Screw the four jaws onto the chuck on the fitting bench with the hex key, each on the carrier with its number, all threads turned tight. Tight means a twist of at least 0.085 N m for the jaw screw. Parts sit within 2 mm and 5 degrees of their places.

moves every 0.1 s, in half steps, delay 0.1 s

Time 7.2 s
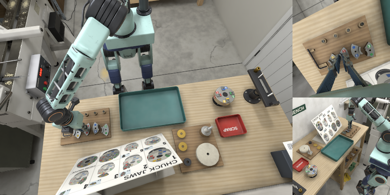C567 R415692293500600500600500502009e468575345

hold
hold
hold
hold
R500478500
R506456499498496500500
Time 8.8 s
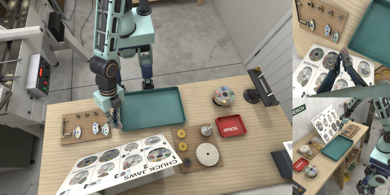C567 R462667294497591458565533568009e480542383

R629472521484440515500
R630476523486440515500
R630480527489438516500
R629482529491438516500
R631486532492438515500
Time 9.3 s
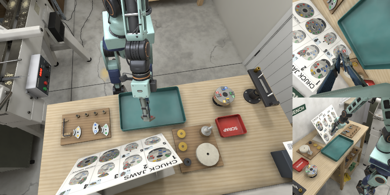C567 R497660300511584447512552585009e480537396

R631490532495436517500
R630496537497434519500
R628500539499436520500
R627502541502434524500
R625502544504434526500
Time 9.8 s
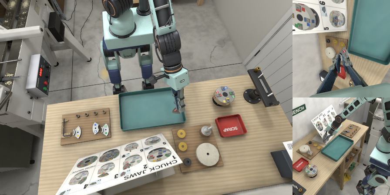C567 R536658311526586457447550568009e489539397

R621504546509434527500
R620506551511432531500
R619510555512432534500
R615512557514432536500
R605514555518438533500
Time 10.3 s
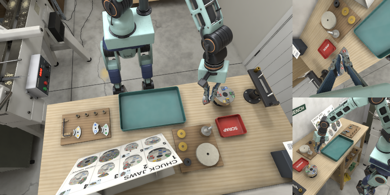C567 R569660324518597482405522522009e507550391

R590518550519446529500
R565526538516460520500
R541532526510474512500
R520532513507486505500
R507530503
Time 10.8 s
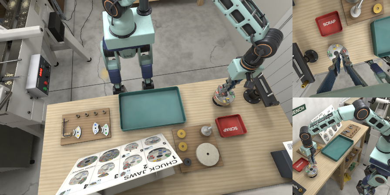C567 R587666335501600500401501485009e521566384

R500516500
R500504500
hold
hold
R499508494506502497500
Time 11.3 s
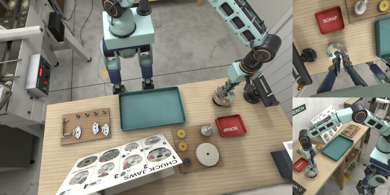C567 R588670335501600501401501483009e522568383

R498516490511502492500
R496522490509502492500
R497520496
R500516500
R500510502
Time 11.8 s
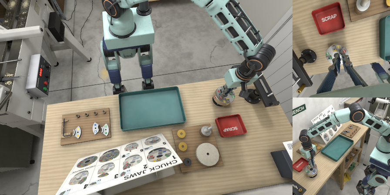C567 R588675334505600506401506485009e521570379

R501506504
R503502506
R505504505
R505504505500500502500
R505500505493500505500
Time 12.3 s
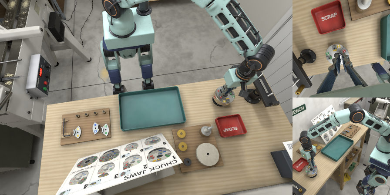C567 R589676334505600506401505485009e522571379

R505500505487500508500
R503500504491500506500
R500502500
hold
R500502498500500500500
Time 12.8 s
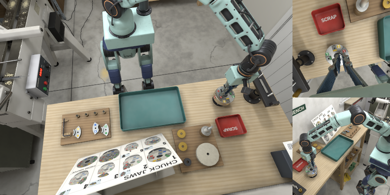C567 R589676335500600500401500485009e525571383

hold
hold
R500502500500500500510
R500502500500500500508
hold
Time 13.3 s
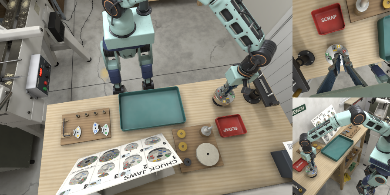C567 R589676335500600500401500485015e525571382

hold
R500490498
R498470498
R484456491495508495500
R457456475487524486500
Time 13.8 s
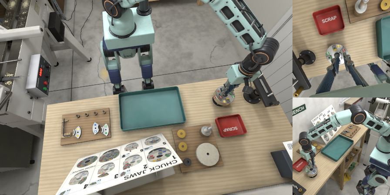C567 R588672334500600499401500485017e524570383

R428462459482538479500
R404472447477550471500
R393480443478556467500
R385484445480560467500
R383488447485560470500
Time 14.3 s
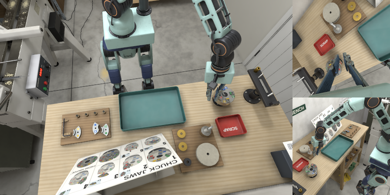C567 R562664320521594474409529531017e502546393

R382490451487558472500
R380490451489558473500
R379490456492558475500
R376492460494558479500
R374494463497556482500
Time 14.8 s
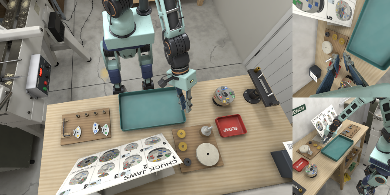C567 R528661308523585452448552568017e488539396

R376496464499556484500
R373498467501556484500
R373502469501554484500
R371506471504554485500
R372508473508554486500
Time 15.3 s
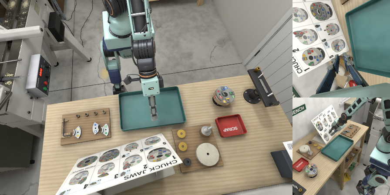C567 R494661299509583445498555583017e478537394

R372510475510554486500
R372514475510554486500
R371518479512554486500
R371518483516554485500
R372520487518556485500
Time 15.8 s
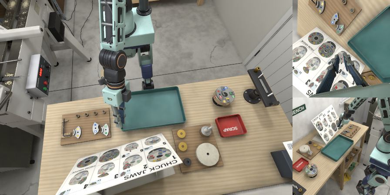C567 R462664294496588452543544579017e475539387

R370522490521558482500
R373522493523556482500
R371524496525558481500
R374528499528558483500
R378532500528556485500
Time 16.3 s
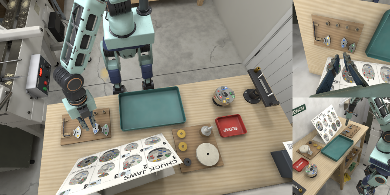C567 R427670292494597477585517550017e474550368

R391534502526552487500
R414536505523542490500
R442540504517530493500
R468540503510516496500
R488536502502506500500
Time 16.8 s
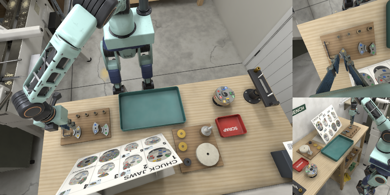C567 R404680292500600500599500515017e462571347

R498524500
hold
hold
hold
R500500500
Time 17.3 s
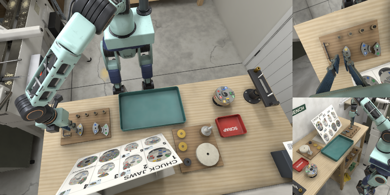C567 R403684292500600500599500514017e460574345

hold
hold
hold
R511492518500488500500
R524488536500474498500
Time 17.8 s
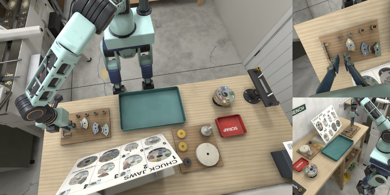C567 R403684293500600500599500515017e460574345

R530494546500470498500
R526508544500472500500
R517510528502482502500
hold
R498500500
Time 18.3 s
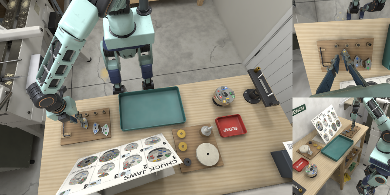C567 R409684302500600500593501536017e463565351

hold
hold
hold
R504512489500498498500
R509524480
R508528485
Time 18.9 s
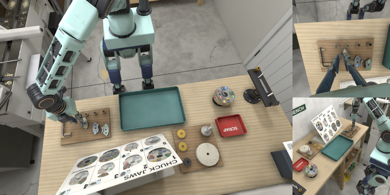C567 R410685301500600500593500536017e463566350

R505524491
R502520498
R500518500
R500510500
hold
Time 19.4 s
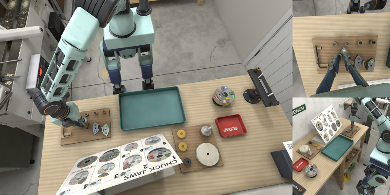C567 R411692299500600500593500537017e462571347

R500502500500500502483
hold
R500502500500500500500
hold
hold
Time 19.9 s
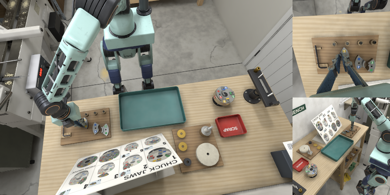C567 R411692299500600500593500537010e463571347

hold
hold
hold
R500480500
R506458499498496500500
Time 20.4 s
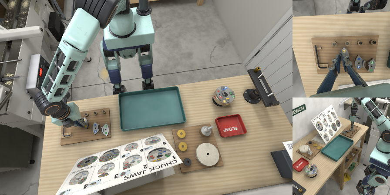C567 R411692299500600500593500537009e463571347

R530442497490478504500
R562440496483458505500
R594444492475438510500
R614452491472424515500
R623458493473420519500
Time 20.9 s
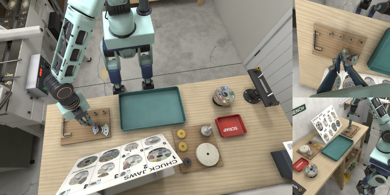C567 R426677298496599484573514567009e469555361

R627460497475418519500
R628462499477418520500
R628464501477420522500
R629468504480420524500
R629470508482420523500
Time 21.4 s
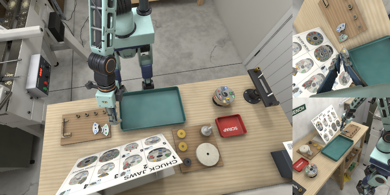C567 R461667298498591458502542591009e472540384

R630472510484420523500
R630474512484422525500
R631476516486422525500
R631478518488422524500
R629482521488422524500
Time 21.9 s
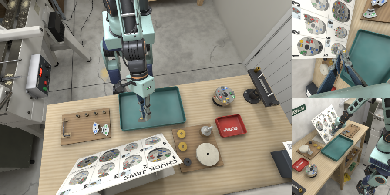C567 R496660301513585448432545557009e474536394

R634486522488422526500
R630492525491422528500
R628496527491422528500
R628498527493422530500
R629500531493420532500
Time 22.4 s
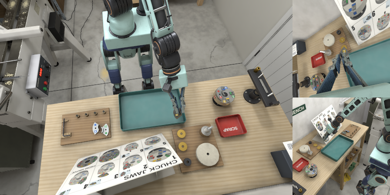C567 R532657307527585455404524488009e479537394

R628502535496418533500
R624504538498416535500
R620506540500416536500
R617508545502414538500
R611510546506416537500
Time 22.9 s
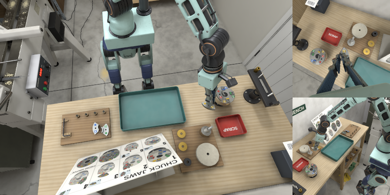C567 R569659319522595478447493416009e495548381

R605512545510420535500
R592516541513428530500
R577520538514436524500
R555526527511452516500
R535530516508470511500
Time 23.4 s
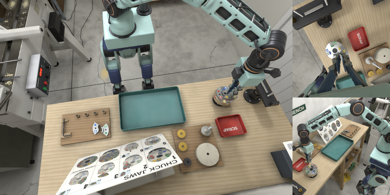C567 R592664329503600499510499400009e516572370

R518532509503486504500
R505530503500496500500
R500516500
R500504498
hold
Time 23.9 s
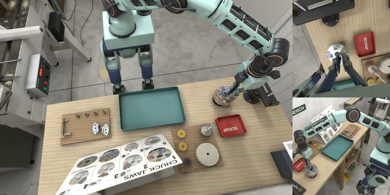C567 R594670331501600501516500401009e519577369

hold
R502508498504500510500
R505516495509500517500
R506524497
R502522500501500504500
R498512500
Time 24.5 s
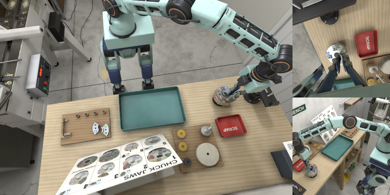C567 R595673330493600505516506401009e525587368

R500510502
R498506502
R494502503
R492502503
R495502505
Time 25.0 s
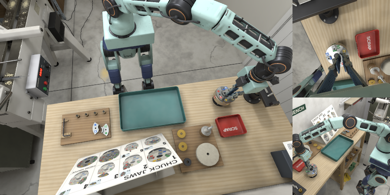C567 R595675330493600504516505401009e524586369

R494502503497500492500
R492502503492500487500
R496500503494500491500
R500500500
hold
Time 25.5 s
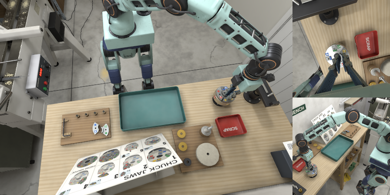C567 R594676331500600500516500401009e520579369

hold
R500502500498500500510
R500502500500500500508
hold
hold
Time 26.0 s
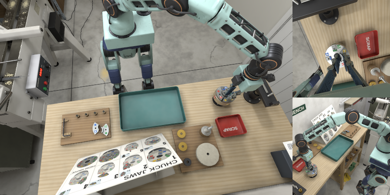C567 R594676331500600500516500401017e520579369

R500498498
R500480498
R495460497498502498500
R476452490492508491500
R450456480487516486500
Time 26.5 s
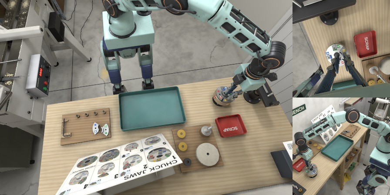C567 R594672330500600499516499401017e519577369

R424462470482524479500
R405468465479528473500
R390474462479530469500
R381480459480534469500
R378484460483534472500
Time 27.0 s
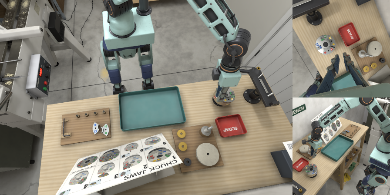C567 R572662322520596480491481402017e496551378

R378486460485534474500
R376490462488534480500
R376494462491532483500
R376498464494532489500
R374500465499534492500
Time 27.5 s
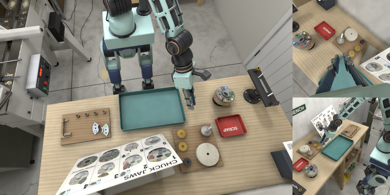C567 R538659312531586458455474414017e477538389

R374504465501536494500
R374508463504536497500
R372512465508534501500
R372516465513536502500
R373520467516536501500
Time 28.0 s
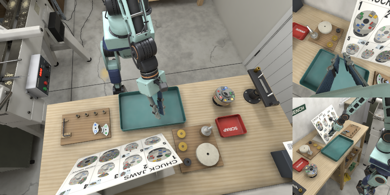C567 R500661301519586452426480435017e465537389

R373522469520536501500
R371524469527536502500
R373526471531534501500
R374530475535534500500
R376532476537534502500
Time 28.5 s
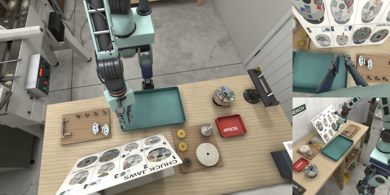C567 R465668293505595470409493460017e454543376

R387536479535532502500
R404542482531528503500
R431546487523522504500
R456546493515514504500
R481540497507506503500
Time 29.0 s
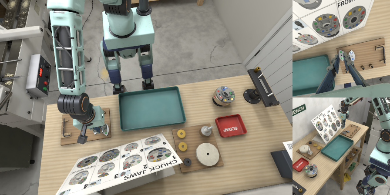C567 R440679288501600498401500483017e448558358

R494532499
R500518502
R500506500
R500500500
hold
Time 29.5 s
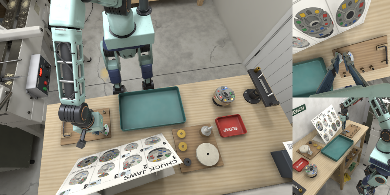C567 R438684288500600500401500485017e448561356

hold
hold
R503502504489500496503
R503504508475500494500
R504506513462498492500
R507506515456498491500
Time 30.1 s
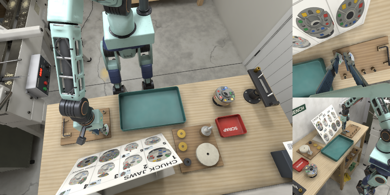C567 R439685289502600491401500485020e446557360

R507506515456500491500
R504506513460500493500
R504506510468500493500
R503508506479500495500
R503512504489498498500
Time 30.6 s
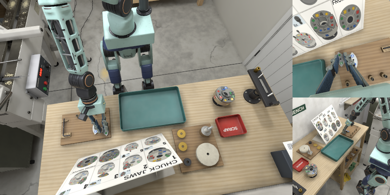C567 R440687292507589455401500485020e432551372

R500514500
R494510499500500498500
R492506499
R487502498
R487500498
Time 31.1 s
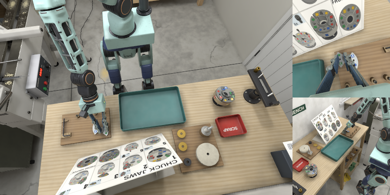C567 R439689293508587451401501484020e427554372

R498500500
R506502501504500501500
R508506501523500504500
R504508497546500508500e595498451
R501508496559500512500e595520437
